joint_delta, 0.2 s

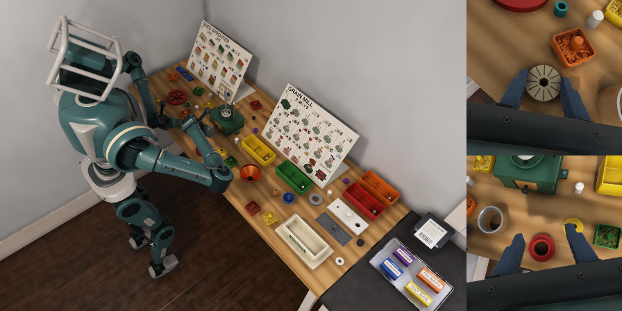R joints 61 47 -83 129 -144 73 61, 426 -106 145, 52 22 -83, 39 -92 0, 58. L joints 71 24 -126 113 -157 95 142, 398 161 17, 61 35 -71, 50 -87 0, 46. Torso joints 492. Base. Camera -151 -1021 1371, 38 47 -79, 78 -63 0

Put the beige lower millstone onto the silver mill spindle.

L500500500500500500500489
